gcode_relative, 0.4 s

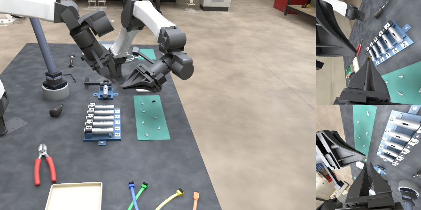R 331 -20 174, 11 51 -85, -40 -76 -51, 11. L 349 15 144, -38 -76 -52, 11 52 -84, 5. Camera 926 -707 588, -46 74 -49, 84 55 5

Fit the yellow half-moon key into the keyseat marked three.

T1 G91 G1 X1.3 Y4.6 Z-3.9 A0.3 B-0.3 C1.5 S11.1
T2 G91 G1 X0.0 Y0.0 Z0.0 A0.0 B0.0 C0.0 S0.0
